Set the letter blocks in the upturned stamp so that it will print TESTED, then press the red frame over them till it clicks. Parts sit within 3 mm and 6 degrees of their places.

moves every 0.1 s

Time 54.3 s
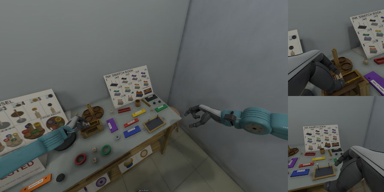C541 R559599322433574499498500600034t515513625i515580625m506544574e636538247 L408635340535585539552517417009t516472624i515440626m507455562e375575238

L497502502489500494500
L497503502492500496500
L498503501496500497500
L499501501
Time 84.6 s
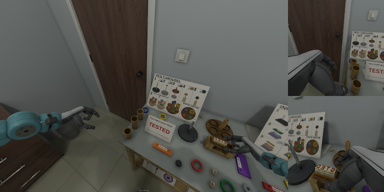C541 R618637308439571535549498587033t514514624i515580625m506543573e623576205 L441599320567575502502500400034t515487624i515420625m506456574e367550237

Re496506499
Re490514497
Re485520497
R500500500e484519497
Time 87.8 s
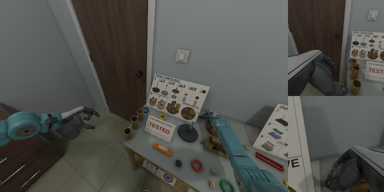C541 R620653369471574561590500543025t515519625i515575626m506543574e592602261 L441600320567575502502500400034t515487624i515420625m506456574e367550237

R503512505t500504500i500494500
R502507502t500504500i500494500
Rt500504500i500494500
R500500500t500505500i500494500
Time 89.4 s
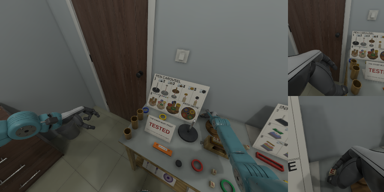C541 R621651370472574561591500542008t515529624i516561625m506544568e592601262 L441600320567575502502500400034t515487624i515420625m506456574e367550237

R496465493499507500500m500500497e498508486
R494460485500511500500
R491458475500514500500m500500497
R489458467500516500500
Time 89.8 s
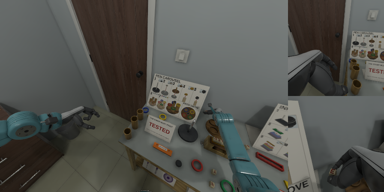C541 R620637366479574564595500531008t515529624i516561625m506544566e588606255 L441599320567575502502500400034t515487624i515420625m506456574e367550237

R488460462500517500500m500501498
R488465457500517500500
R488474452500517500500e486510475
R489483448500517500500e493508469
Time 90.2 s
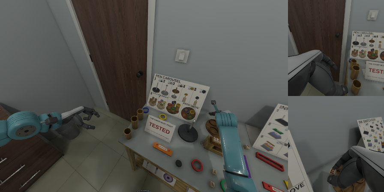C541 R615621349495574567600500508008t515529624i516561625m506545564e580612245 L441600320567575502502500400034t515487624i515420625m506456574e367550237

R491492445499517500500e497506466
R491498444499517500500e498504464
R491502444500517500500e502501462
R491503444500517500500e499500462
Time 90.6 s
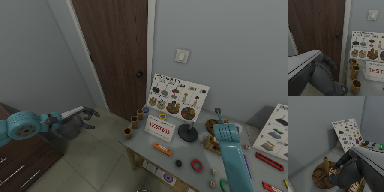C541 R612618323514574566598500480008t515529624i516561625m506545564e579613230 L441599320567574502502500400034t515487624i515420625m506456574e367550237

R492505444499517500500e500498463
R492507444499517500500e494497464
R494513447499515500500e490495461
R495523452499511501500e498490457
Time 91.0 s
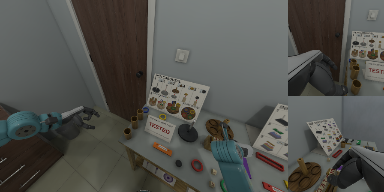C541 R609621300529574561591500457008t515529624i516561625m506545564e577612213 L441599320567574502502500400034t515487624i515420625m506456574e367550237

R497535463499507500500e503487461
R501545478e500490472
R502548490e503493484
R502543495e505496493
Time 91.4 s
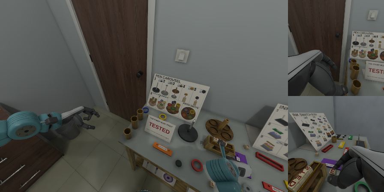C541 R609635289533574559588500452008t515529624i516561625m506545564e578608201 L441599320567575502502500400034t515487624i515420625m506456574e367550237

R501535497e503498497
R500527499
R500517500
R500508500
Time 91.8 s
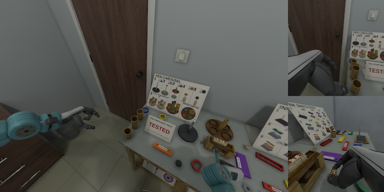C541 R609649288533574559588500452008t515529624i516561625m506545564e578608201 L441600320567575502502500400034t515487624i515420625m506456574e367550237

hold
hold
hold
R500504500
R501508500501501501500
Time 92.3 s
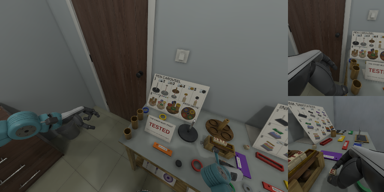C541 R609651288532574559588500452008t515529624i516561625m506545564e578608201 L441600320567575502502500400034t515487624i515420625m506456574e367550237

R501509500
R501509500500501500500
R500508500500501500500
R500506500
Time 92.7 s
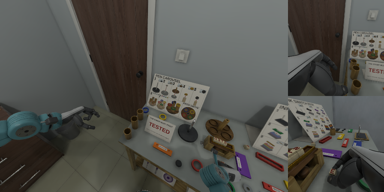C541 R610655288533574559587501451008t515529624i516561625m506545564e577608201 L441600320567575502502500400034t515487624i515420625m506456574e367550237

R500505500
R501504500500501500500
hold
R500501500
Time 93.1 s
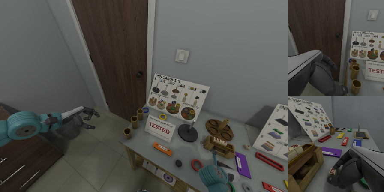C541 R610656288533574559586501450008t515529624i516561625m506545564e576609202 L441600320567575502502500400034t515487624i515420625m506456574e367550237

hold
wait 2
R500501500t501507498i501494498
Rt499500500i500499500
Rt500499500i500501500
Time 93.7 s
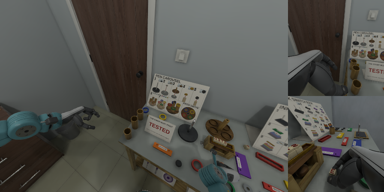C541 R610657288533574559586501450009t515529624i516562625m506545564e576609202 L441600320567575502502500400034t515487624i515420625m506456574e367550237

Rt500498500i500501500
Rt500498500i500502500
Rt500497500i500503500
Rt500492500i499510500m500500502
R500499500t501487500i500514500m500497504
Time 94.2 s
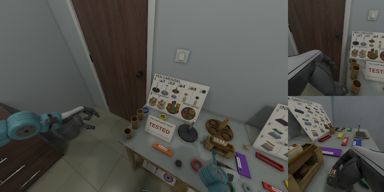C541 R610657288533574559586501450017t515524624i515567626m506545564e576609202 L441600320567575502502500400034t515487624i515420625m506456574e367550237

Ri500513500m500499507
Ri500508500m500500506
Rt500498500m500501506
hold
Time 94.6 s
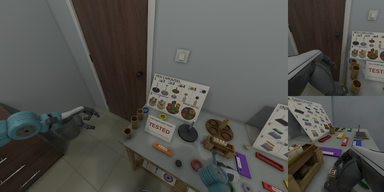C541 R610656288533574559586501450033t515514624i515580626m506543572e576609202 L441600320567575502502500400034t515487624i515420625m506456574e367550237

R500499500
R500496500m500500501
R500488500
R500479500e505498497
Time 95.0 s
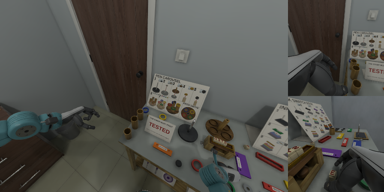C541 R610655288533574558586501450033t515513624i515580626m506543574e576609202 L441600320567575502502500400034t515487624i515420625m506456574e367550237

R498475504500495500500e510496496
R495476509500488500500e516494494
R491479513500484500500e519492494
R489483516500482500500
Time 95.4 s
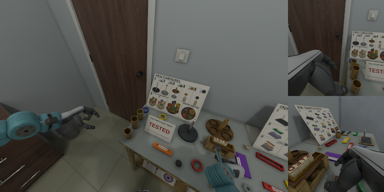C541 R607644291525574562593501462033t515514624i515580626m506543574e582606199 L441599320567575502502500400034t515487624i515420625m506456574e367550237

R489485518500480500500
R489487518500480500500
R488487518500481500500
R488488519500481500500e526490505
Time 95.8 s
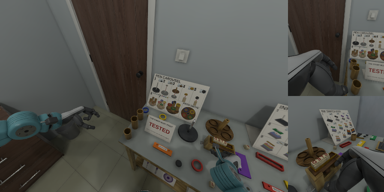C541 R602638299507574567599501489033t515514624i515580626m506543574e591603199 L441600320567575502502500400034t515487624i515420625m506456574e367550237

R488488520500480500500e529488507
R488488520500480500500e528487508
R489487519500481501500e527487509
R488487519500481501500e528486511
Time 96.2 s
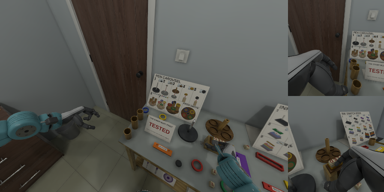C541 R597634306490574566599500515033t515514624i515580626m506543574e602598203 L441600320567575502502500400034t515487624i515420625m506456574e367550237

R488487519500480500500e528484514
R488488519500480500500e528483516
R487487519501481500500e527481518
R487487519501481500500e527480519
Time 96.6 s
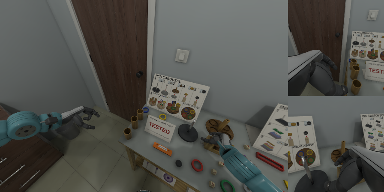C541 R590628315470574560589500545033t515514624i515580626m506543574e614591209 L441599320567575502502500400034t515487624i515420625m506456574e367550237

R486486517500480500500
R485485515500480500500
R484484513500481500500
R483484511500481501500
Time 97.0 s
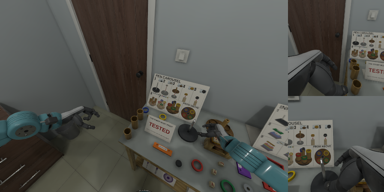C541 R583621321455574549573500568033t515514624i515580626m506543574e624581218 L441599320567575502502500400034t515487624i515420625m506456574e367550237

R482483508500481501500
R482482505500481500500
R482482503500480500500
R482482502500480500500e516460523
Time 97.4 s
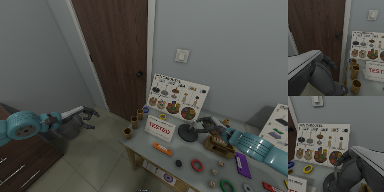C541 R575614323442574534551500586033t515514624i515580626m506543574e632568227 L441599320567575502502500400034t515487624i515420625m506456574e367550237

R481482501500481500500e513460524
R481482500500481500500e509465522
R481483499500480500500
R482483500500480500500
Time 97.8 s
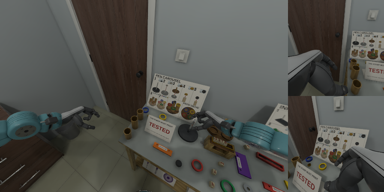C541 R567608323436575519529500596033t515514624i515580626m506543574e636554236 L441599320567575502502500400034t515487624i515420625m506456574e367550237

R482482500500481500500
R481482500500481501500
R484487499500485501500
R492493499
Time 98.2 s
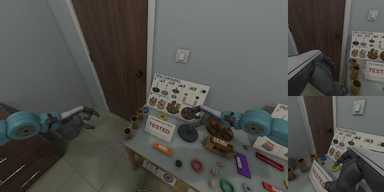C541 R559600322433574500500500600033t515514624i515580626m506543574e635554240 L441599320567575502502500400034t515487624i515420625m506456574e367550237

hold
hold
hold
B499499499
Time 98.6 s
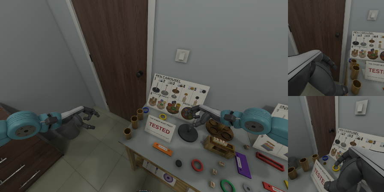C541 R558599322433574499498500600033t515514624i515580626m506543574e635554241 L441599320567575502502500400034t515487624i515420625m506456574e367550237

B497493491
B493483478
B487471463
B482461450
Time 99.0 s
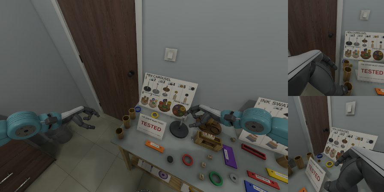C541 R559599322433574499499500600033t515514624i515580626m506543574e633554244 L441599320567574501502500400034t515487624i515420625m506456574e365550235

B478454440
B475449433
B474446429
B474446428
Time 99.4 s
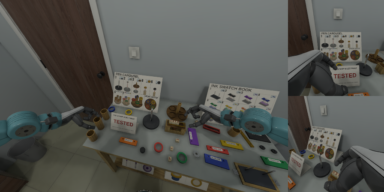C541 R558599322433574499499500600033t515514624i515580626m506543574e631554245 L441599320567575501502500400034t515487624i515420625m506456574e363550234

B474448431
B476452436
B480458445
B484466456
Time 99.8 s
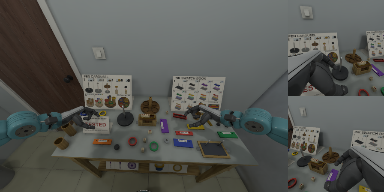C541 R558599322433574499499500600033t515514624i515580626m506543574e632554244 L440599320566575502502500400034t515487624i515420625m506456574e364550236

B489476469
B495488483
B499494492
B502489487
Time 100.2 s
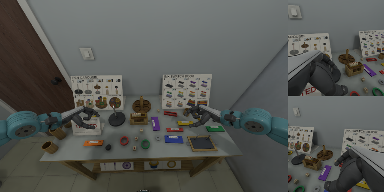C541 R558599322433574499499500600033t515514624i515580626m506543574e635554241 L441599320567575502502500400034t515487624i515420625m506456574e367550237

B503477473
B503464458
B504454446
B504446437
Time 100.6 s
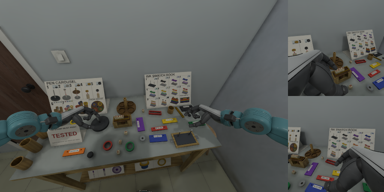C541 R558599322433574499499500600033t515514624i515580626m506543574e632554243 L441599320567574502502500400034t515487624i515420625m506456574e364550233

B504441431
B504439429
B504439429
B503442433
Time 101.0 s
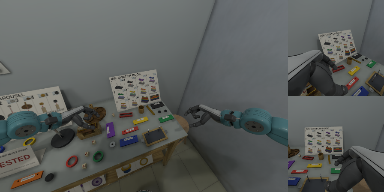C541 R558599322433574499499500600033t515514624i515580626m506543574e631554243 L441599320567575501502500400034t515487624i515420625m506456574e363550233

B503449439
B503457449
B503467461
B502479475
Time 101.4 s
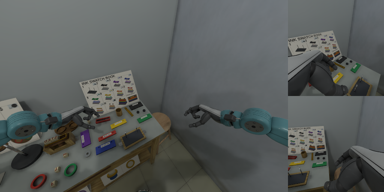C541 R558599322433574499498500600033t515514624i515580626m506543574e633554242 L440599320566575501502500400034t515487624i515420625m506456574e365550236

B501492489
hold
hold
hold
